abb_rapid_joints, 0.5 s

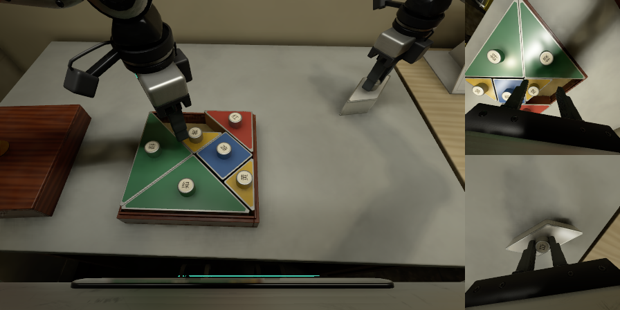R joints 93 51 -99 79 93 -84 -7, 517 -328 923, 0 0 -100, 56 -83 0, 27. L joints 109 36 -105 120 101 -78 22, 358 102 970, 1 -1 -100, 86 52 0, 56. Torso joints 399. Base. Head 0 58. Camera 109 0 1258, 53 0 -85, 0 -100 0
T_ROB_R: MoveAbsJ [92.9,51.0,-98.6,78.6,92.9,-83.9,-7.0], vmax, fine, tool0;
T_ROB_R: g_MoveTo 26.7;
T_ROB_L: MoveAbsJ [108.5,36.1,-105.2,119.6,100.8,-78.4,21.7], vmax, fine, tool0;
T_ROB_L: g_MoveTo 55.6;
Set_torso [399.2];
Set_base [0.0,0.0,0.0];
Set_head [0.0,58.0];

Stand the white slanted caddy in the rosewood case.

T_ROB_R: MoveAbsJ [96.3,50.7,-97.9,79.8,94.3,-87.8,-4.9], vmax, fine, tool0;
T_ROB_R: g_MoveTo 0.0;
T_ROB_L: MoveAbsJ [112.5,62.6,-110.2,126.1,98.3,-83.6,3.3], vmax, fine, tool0;
Set_base [-0.1,0.0,0.0];
